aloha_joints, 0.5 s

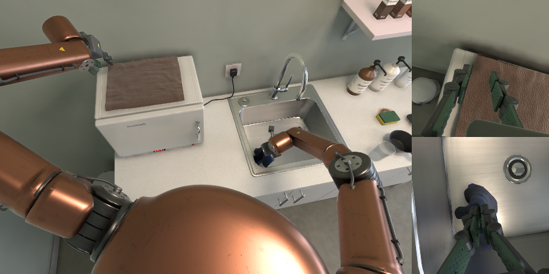R joints 74 15 -120 45 -83 28 7, 656 -31 889, 35 10 -93, 69 -70 18, 5. L joints 16 119 -37 112 83 -41 65, 497 690 1327, 47 26 -84, 59 -80 9, 36. Torso joints 668. Camera 42 29 1951, 45 21 -87, 43 -90 0
[0.285, 2.085, -0.638, 1.958, 1.445, -0.710, 1.132, 0.26, 1.290, 0.260, -2.092, 0.782, -1.445, 0.483, 0.130, 0.04, 0.668]

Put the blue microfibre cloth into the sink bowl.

[0.285, 2.084, -0.638, 1.958, 1.445, -0.710, 1.131, 0.26, 1.148, 0.182, -2.027, 0.554, -1.386, 0.465, -0.068, 0.05, 0.668]
